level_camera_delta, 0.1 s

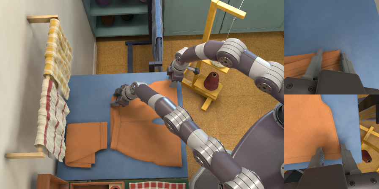R 84 1420 696, -20 98 -6, -3 5 100, 40. L -202 1425 603, -59 80 13, 27 4 96, 41. Base. Camera 2246, -4 91 40, 100 5 0

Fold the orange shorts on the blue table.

R501510500500500500500 L501505499500500500501 B500500500
